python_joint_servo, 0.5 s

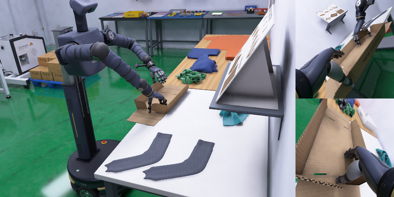R joints 104 21 -146 91 -22 5 125, 548 -71 817, 1 1 -100, 47 88 1, 83, tips 15 -3 125, 21 97 126, 4 94 125, -13 97 121, -27 95 107. L joints 16 68 -45 123 35 -16 24, 470 186 871, 36 -30 -88, -67 57 -47, 96, tips 15 12 123, 21 -106 124, 4 -106 125, -12 -107 121, -28 -105 102. Torso joints 682. Base. Camera 1114 -1431 1575, -37 82 -42, 92 38 -8
right.servo_j([1.809, 0.361, -2.540, 1.587, -0.383, 0.090, 2.181])
right.gripper.move(0.083)
right.move_thumb(0.015, -0.003, 0.125)
right.move_index(0.021, 0.097, 0.126)
right.move_middle(0.004, 0.094, 0.125)
right.move_ring(-0.013, 0.097, 0.121)
right.move_little(-0.027, 0.095, 0.107)
left.servo_j([0.283, 1.193, -0.782, 2.138, 0.619, -0.283, 0.413])
left.gripper.move(0.096)
left.move_thumb(0.015, 0.012, 0.123)
left.move_index(0.021, -0.106, 0.124)
left.move_middle(0.004, -0.106, 0.125)
left.move_ring(-0.012, -0.107, 0.121)
left.move_little(-0.028, -0.105, 0.102)
torso.move(0.682)
base.move(0.000, 0.000, 0.000)

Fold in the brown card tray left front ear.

right.servo_j([1.798, 0.341, -2.552, 1.562, -0.377, 0.109, 2.190])
right.gripper.move(0.087)
right.move_thumb(0.016, -0.002, 0.124)
right.move_middle(0.003, 0.101, 0.126)
right.move_ring(-0.013, 0.096, 0.121)
right.move_little(-0.028, 0.097, 0.105)
left.servo_j([0.271, 1.198, -0.780, 2.121, 0.618, -0.253, 0.411])
left.move_index(0.021, -0.105, 0.124)
